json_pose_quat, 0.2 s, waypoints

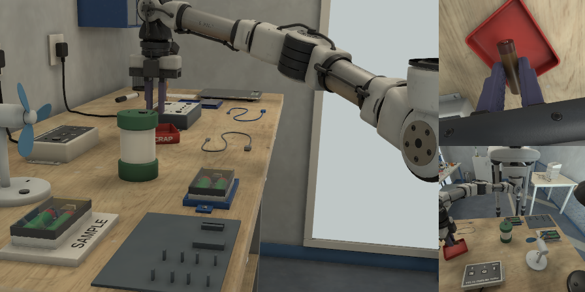R 765 -423 75, 1 0 -100, -100 2 -1, 17. Camera 468 712 291, 12 -96 -25, -99 -13 3
{"arm": {"position": [0.765, -0.423, 0.075], "rotation": [0.002, -0.698, 0.716, -0.004], "gripper": 0.017}}

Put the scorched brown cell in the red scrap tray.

{"arm": {"position": [0.763, -0.424, 0.066], "gripper": 0.007}}
